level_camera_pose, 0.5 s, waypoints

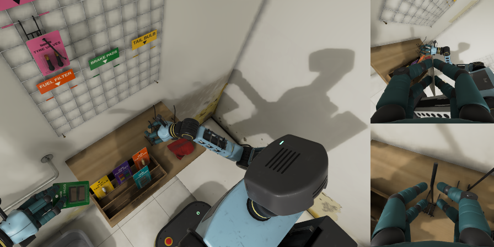R -14 961 498, -67 70 25, 40 6 91, 16, tips 19 -16 131, 19 16 131, -19 16 131, -19 -17 131. L -243 689 152, 53 34 78, 68 -72 -15, 0, tips 19 6 130, 19 -6 130, -19 -6 130, -19 6 130. Base. Camera 1818, 12 86 50, 99 -14 0
R496740375433570525540506591016t500500500i500500500m500500500r500500500 L439672288553534578568428485000t500500500i500500500m500500500r500500500 B500500500

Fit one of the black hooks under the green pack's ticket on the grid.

R496741375433570525540506591005t500504500i500494500m500494500r500505500 Lt500485492i500521488m500520489r500478486
